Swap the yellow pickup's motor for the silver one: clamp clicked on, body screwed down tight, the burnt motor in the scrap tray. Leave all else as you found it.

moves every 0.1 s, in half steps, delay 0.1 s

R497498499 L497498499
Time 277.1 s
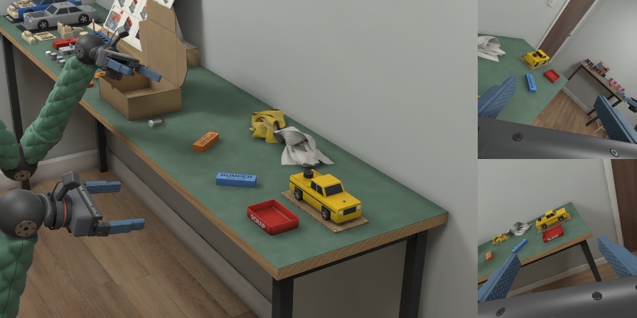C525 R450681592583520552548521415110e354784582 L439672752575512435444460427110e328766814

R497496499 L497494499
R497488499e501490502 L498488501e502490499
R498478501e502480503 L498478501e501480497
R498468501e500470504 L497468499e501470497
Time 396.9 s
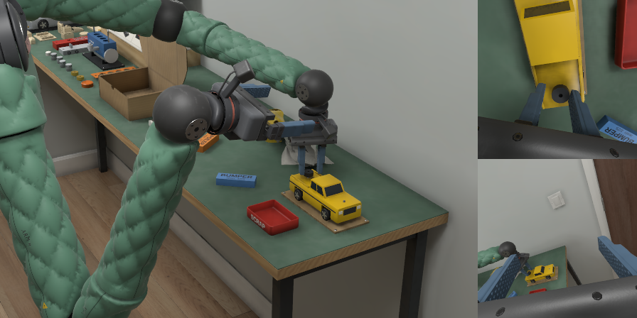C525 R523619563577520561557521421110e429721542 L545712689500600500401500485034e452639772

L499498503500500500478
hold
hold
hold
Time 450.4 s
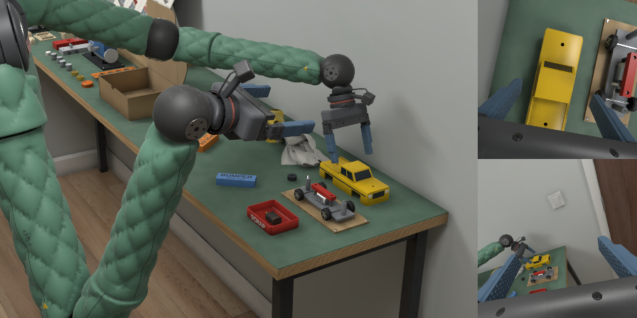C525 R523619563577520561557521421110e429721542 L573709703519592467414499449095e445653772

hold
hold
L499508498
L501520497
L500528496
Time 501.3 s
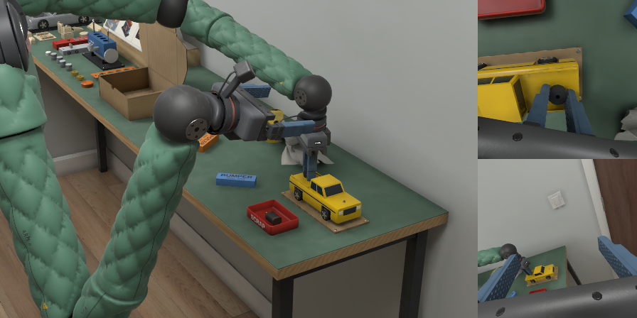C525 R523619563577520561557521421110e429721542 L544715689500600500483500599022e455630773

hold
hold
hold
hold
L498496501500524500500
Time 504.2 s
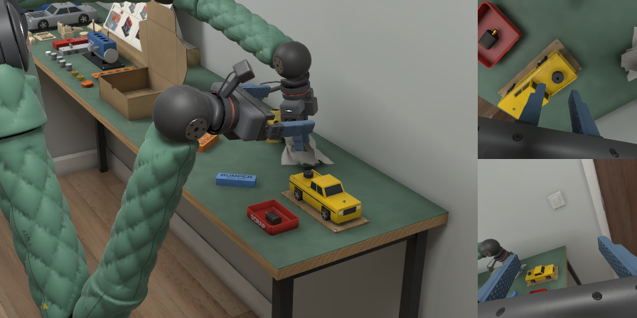C525 R523619563577520561557521421110e429721542 L539694689516599500539493592034e449615784

L487484501499500491500
L493492500500500496500
hold
L497498502
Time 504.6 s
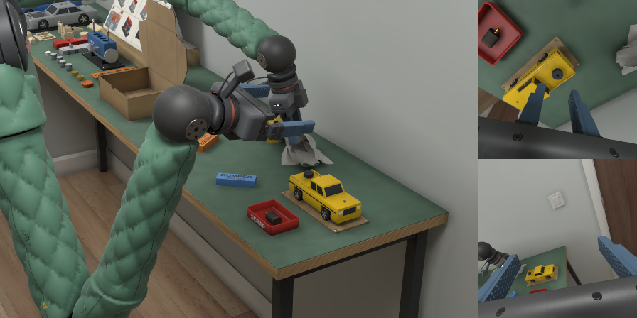C525 R523619563577520561557521421110e429721542 L536690689525597500538490592034e446614787

hold
hold
hold
hold
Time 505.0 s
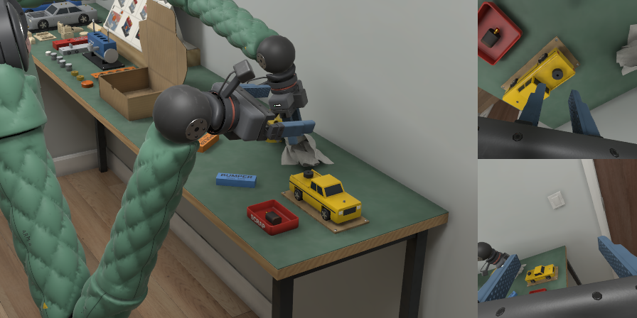C525 R523619563577520561557521421110e429721542 L536690689525597500538490592034e446614787

hold
hold
hold
hold
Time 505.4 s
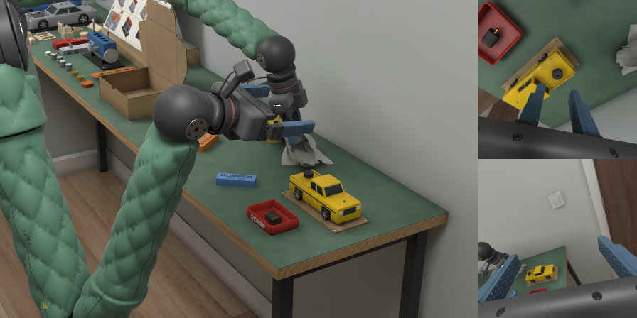C525 R523619563577520561557521421110e429721542 L536690689525597500538490592034e446614787

hold
hold
hold
hold
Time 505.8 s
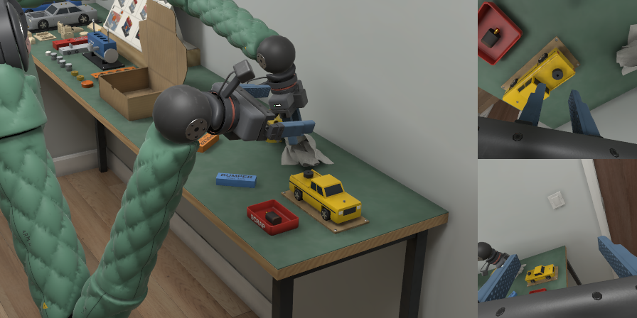C525 R523619563577520561557521421110e429721542 L536690689525597500538490592034e446614787

done
